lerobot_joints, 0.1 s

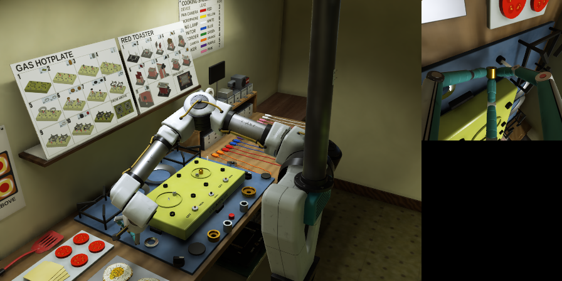R joints 107 -1 -118 92 -111 88 -49, 584 20 55, 57 -38 -72, 57 -44 69, 13, tips 0 -15 199, 13 7 199, -8 4 197. Torso joints 346. Base. Camera -216 776 914, 48 -76 -44, -85 -53 -1
{"j1.pos": 107.4, "j2.pos": -0.6, "j3.pos": -117.8, "j4.pos": 91.6, "j5.pos": -111.5, "j6.pos": 87.7, "j7.pos": -48.7, "grip.pos": 7, "thumb_x.pos": 0.0, "thumb_y.pos": -15.2, "thumb_z.pos": 199.1, "index_x.pos": 12.7, "index_y.pos": 6.9, "index_z.pos": 198.9, "middle_x.pos": -7.5, "middle_y.pos": 3.9, "middle_z.pos": 197.2, "t1.pos": 345.8, "forward.pos": 0.0, "left.pos": 0.0, "turn_left.pos": 0.0}

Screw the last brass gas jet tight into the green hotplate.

{"j1.pos": 109.5, "j2.pos": -4.3, "j3.pos": -122.6, "j4.pos": 93.0, "j5.pos": -112.6, "j6.pos": 87.7, "j7.pos": -66.9, "grip.pos": 0, "thumb_x.pos": 0.0, "thumb_y.pos": -7.8, "thumb_z.pos": 197.0, "index_x.pos": 5.7, "index_y.pos": -2.4, "index_z.pos": 195.2, "middle_x.pos": -5.8, "middle_y.pos": 2.6, "middle_z.pos": 196.5, "t1.pos": 345.8, "forward.pos": 0.0, "left.pos": -0.1, "turn_left.pos": 0.0}
